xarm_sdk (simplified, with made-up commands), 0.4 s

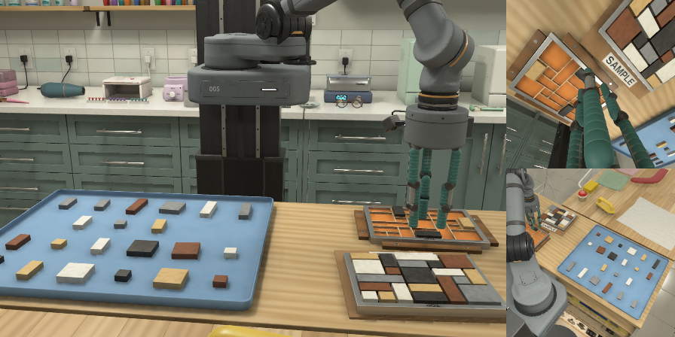R 463 419 53, 1 0 -100, 100 0 1, 39. Base. Camera 1324 215 406, -95 -12 -30, -12 99 0
arm.set_servo_cartesian([462.9, 419.2, 53.3, 179.4, -0.2, 90.0])
arm.set_gripper_position(258)
base.move(0.0, 0.0, 0.0)

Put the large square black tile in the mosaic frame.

arm.set_servo_cartesian([480.9, 329.2, 74.0, 179.6, 0.2, 90.0])
arm.set_gripper_position(424)
base.move(0.0, 0.1, 0.0)
